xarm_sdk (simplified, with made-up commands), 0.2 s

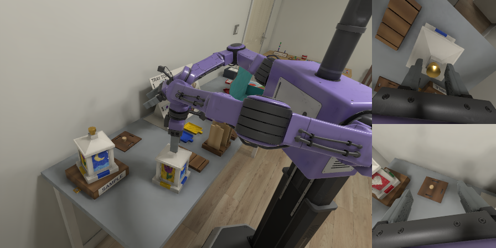R 538 -398 229, 77 -14 -62, -18 -98 0, 90. L 452 -124 186, 0 0 -100, 31 95 0, 46. Base. Camera 597 514 694, -22 -81 -53, -97 20 11
right.set_servo_cartesian([537.5, -398.3, 228.5, 179.9, -51.4, -10.4])
right.set_gripper_position(815)
left.set_servo_cartesian([452.4, -124.1, 186.2, -180.0, 0.0, 161.7])
left.set_gripper_position(414)
base.move(0.0, 0.0, 0.0)

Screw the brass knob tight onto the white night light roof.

right.set_servo_cartesian([537.3, -398.5, 228.7, 179.9, -51.4, -10.4])
left.set_servo_cartesian([452.5, -124.3, 188.0, -180.0, 0.0, 161.5])
